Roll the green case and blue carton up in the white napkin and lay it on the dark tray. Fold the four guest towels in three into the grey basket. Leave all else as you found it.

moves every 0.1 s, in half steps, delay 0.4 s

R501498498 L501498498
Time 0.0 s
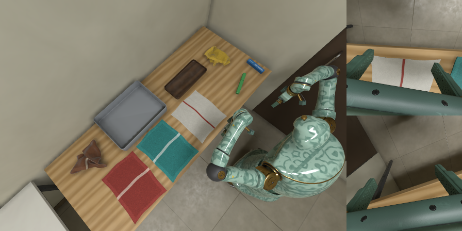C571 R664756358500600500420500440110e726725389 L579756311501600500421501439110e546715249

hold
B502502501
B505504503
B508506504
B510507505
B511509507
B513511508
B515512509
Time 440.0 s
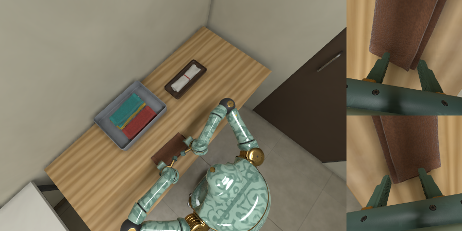C571 R516783293475594521435467569053e572731340 L477784258478594526570533437053e447721187

hold
hold
R503504499 L501504498
R500508500 L501510498498500499500
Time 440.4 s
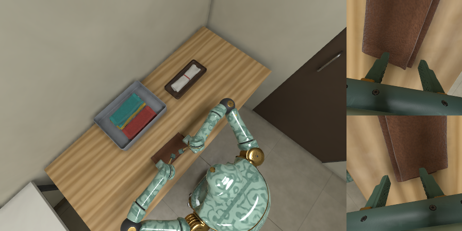C571 R516783292483598512433479571056e572733341 L477784258487598517573521434056e447722188

R500514500501500498500 L501514498
R500516500 L502516501
R500518500 L503518499
R500518500498500499500 L501518498
R500518500 L501518498
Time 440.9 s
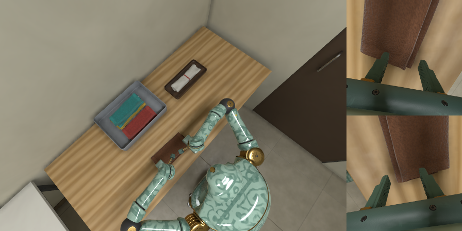C571 R516784292483598512433479571056e572734341 L477785258487598516573520434056e447722188

R498518499 L503516499499500497500
R500514500 L503512499
R501510498 L501508498
hold
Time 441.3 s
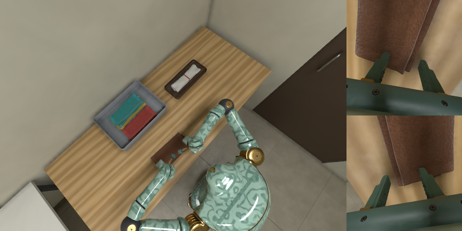C571 R516788293484598512433480571056e572736341 L477789258487598516573520434056e447724189

hold
R497506503501500503491 L497504503503500503490
R494504506504500506483 L494504506506500506483
R491502508506500506500 L491504510508500507500
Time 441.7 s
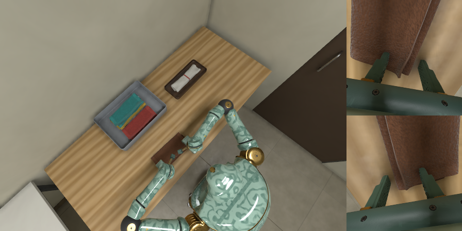C571 R516791293484598512433481571055e572738341 L478791257488598515573519434056e446726189

R491502508508500509493 L491502508508500507492
R491502508510500509500 L491502508508500509500e502494501
R494502506510500509495 L494502506508500509496e502494501
R494504506510500509500 L494502506510500509500e501496498
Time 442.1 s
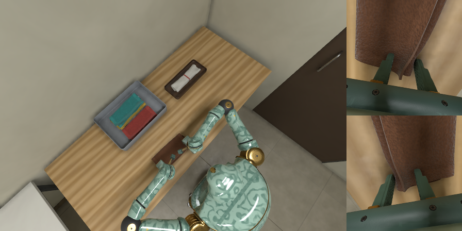C571 R515791293483598513433479571039e572738341 L477791258486598517573522435039e446726189

R494502504508500509497 L494502504510500509496
R494504506508500509500 L494504506510500509500
R494504506510500509496 L496502505508500509497
R494504504510500509500 L494504506510500509500
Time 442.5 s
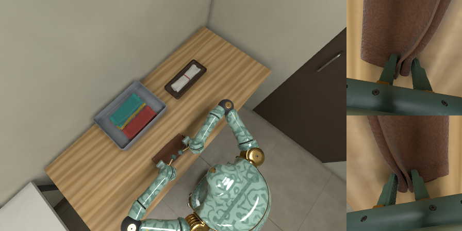C571 R514791294478596519434471570028e571737341 L476791259481596522571529436028e446725189

R494504504508500509496 L494504504510500508496
R494504506507500511500 L494504506510500508500
R496504505509500511496 L494504504510500509496
R496504505510500509500 L494504506510500509500
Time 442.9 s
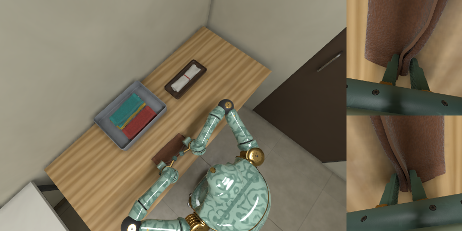C571 R514791295472593524436463568022e571736340 L475791260475593528569537438022e447724189

R497504503508500509494 L496504505508500509494
R494504504508500509500 L494504504508500509500
R497502503506500506495 L497502501506500506494
R497504501505500504495 L497504501505500504494
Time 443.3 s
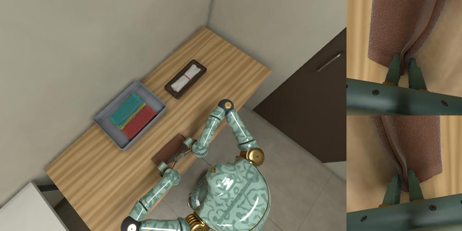C571 R513791295466589530439455565015e570735340 L475791260469589534567545441016e447724189

R500504500503500503500 L500504500503500503500
hold
hold
R500504500500500500500 L499504497500500500500
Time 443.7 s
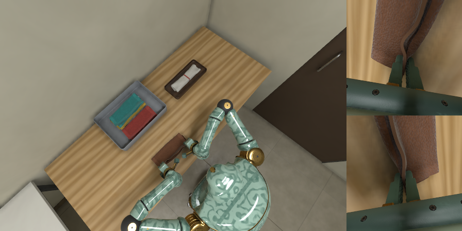C571 R512791296461585535442448563008e569733339 L474791261464585539564552444008e447724190

hold
hold
R499498502 L498498499
R499490502 L498488499
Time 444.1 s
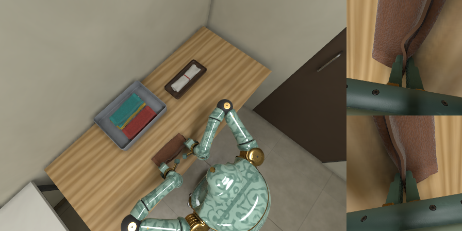C571 R512791296459584536443446562007e569733339 L475791261463584540563555445008e447724190

R497478503 L497476501
R496466505 L497466503
R495460509 L496458507
R492456510 L493456508
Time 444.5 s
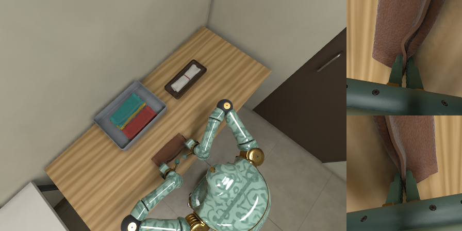C571 R512790296459584536443445562007e569733339 L474791261463583541563555445008e447724190

R492454512 L492454510
R491450514502500501500 L492450510
R487446519 L491444516
R486442523504500501500 L489440520501500503500
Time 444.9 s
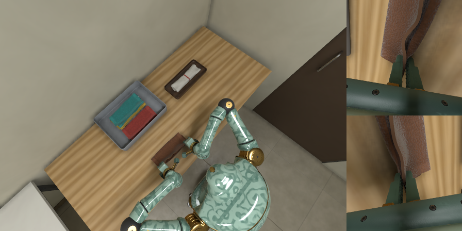C571 R511784297459584536443446562007e571729339 L474784262463584540563555445008e448721188

R484436529 L489438526
R484434535503502503500 L488436530503500503500
R481438538505502504500 L485438533503498503500e516470509
R479442539505500504500 L480442536503498503500e517470512
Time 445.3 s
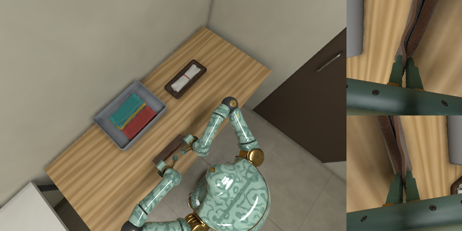C571 R509774300459584536443446562007e574724339 L472774264463584540563555445008e449716186

R475446544505500504500 L478446541503500505500
R471450549503500505500 L474448546503500505500
R467452556504500506500 L470452553505500504500
R466456558505500504500 L467456556505500504500
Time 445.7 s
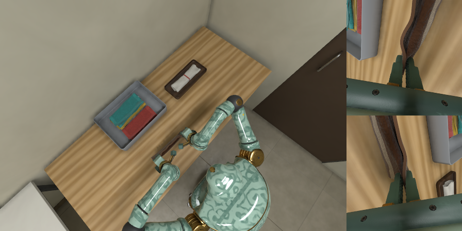C571 R506761307458582538444443561007e579718338 L469761270461582542562556446008e452711187

R471464549505500504500 L472464548505500504500
R479476537 L481476534
R490486518 L491488516503500503500
R496494505 L496494505501500503500
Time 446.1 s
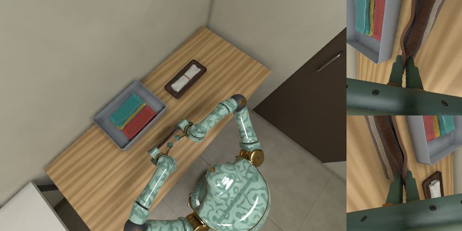C571 R500750317456580540446441559007e582715338 L463750280459581543561559447008e455706192

L500498500
hold
hold
hold
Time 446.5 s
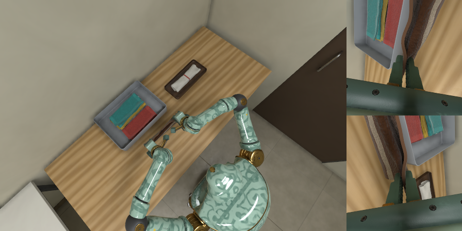C571 R495745325455579541446439558007e582715338 L459745288458579545560561448008e457705196

hold
B501501500
B503502500
B506503500
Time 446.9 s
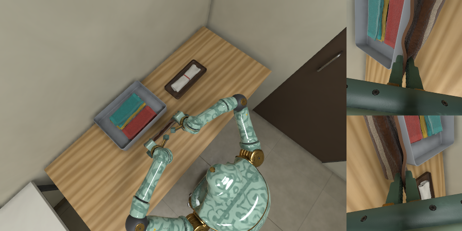C571 R495745325454579541446439558007e582714338 L459745288458579545559561448008e457705197

B509504500
B511505500
B513506500
B515507500
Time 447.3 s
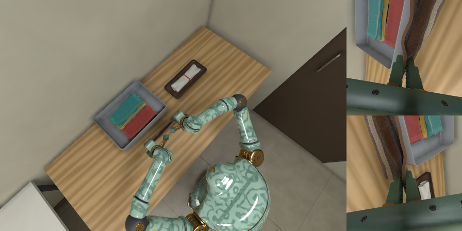C571 R494745325454579541446439558007e581714338 L458744288458579545559561448008e456705197

B516508500
B517508500
B517508501
B517509501
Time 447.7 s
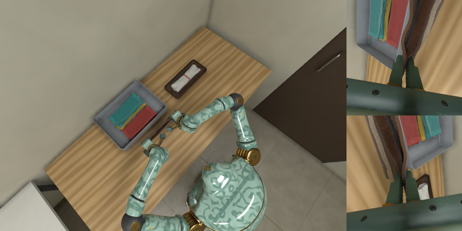C571 R490745327454579541446439558007e577715339 L453745290458579545559561448008e452705198

B516509500
B516508500
B515506500
B513506500
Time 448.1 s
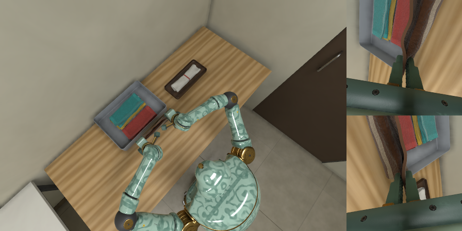C571 R482745329454579541446439558007e569714342 L446745292458579545560561448008e444705200

B510505500
B508504500
B505503500
hold
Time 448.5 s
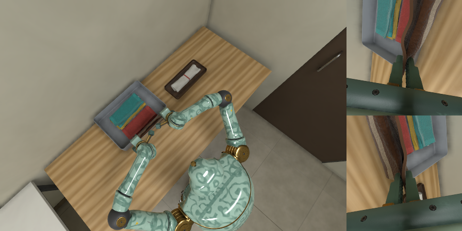C571 R475745331454579541446439558007e562714344 L439745294458579545560561448008e437705203

hold
hold
hold
hold
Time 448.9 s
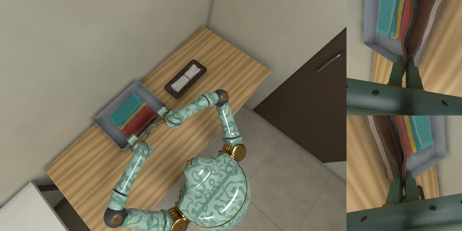C571 R471745333454579541446439558007e558714345 L435745295458579545560561448008e433705204

hold
hold
hold
hold
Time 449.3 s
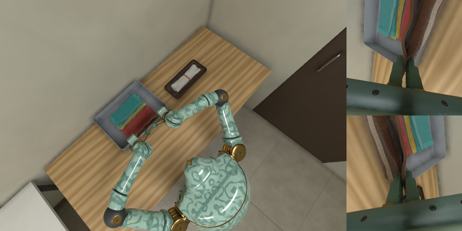C571 R471745333454579541446439558007e558714345 L435745295458579545560561448008e433705204

hold
hold
hold
hold
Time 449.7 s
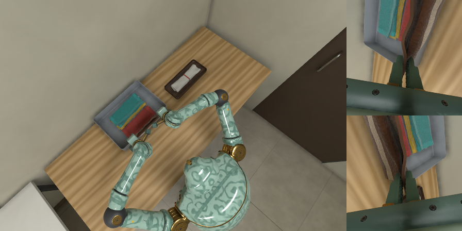C571 R471745332454579541446439558007e558715345 L435745295458579545560561448008e433705204

hold
hold
hold
hold
